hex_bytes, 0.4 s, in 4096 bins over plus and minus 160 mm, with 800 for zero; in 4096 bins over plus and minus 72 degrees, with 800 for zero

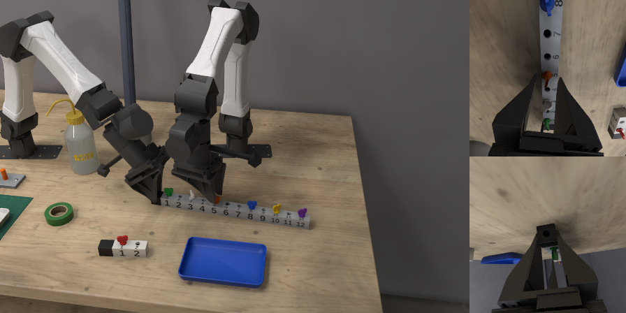R -185 690 833, 60 79 -14, 22 0 98, 25. L -35 663 803, 0 100 -1, -41 -1 -91, 32. Camera 710, 1 57 82, 100 -1 0

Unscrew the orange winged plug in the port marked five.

800800800800800800CF08007FA8318018008139BB
